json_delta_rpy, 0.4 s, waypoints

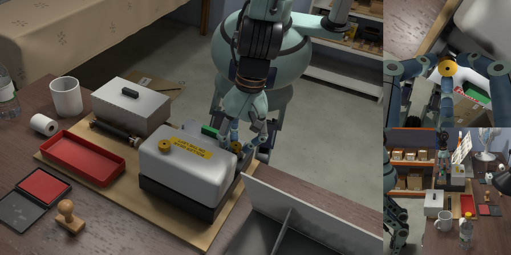R 425 25 121, 9 -2 -100, -12 -99 0, 29, tips 0 -23 147, 20 11 147, -19 11 146. Base. Camera 997 74 648, -73 -20 -65, -30 95 5

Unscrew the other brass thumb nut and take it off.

{"arm": {"position": {"x": 0.0, "y": 0.0, "z": -3.0}, "rotation": {"roll": 1.0, "pitch": -0.1, "yaw": -10.8}, "thumb": {"thumb_x": 0.0, "thumb_y": -0.1, "thumb_z": 0.0}, "index": {"index_x": 0.2, "index_y": 0.2, "index_z": 0.1}, "middle": {"middle_x": 0.3, "middle_y": 0.5, "middle_z": 0.1}}, "base": {"forward": 0.0, "left": 0.2, "turn_left": 0.0}}
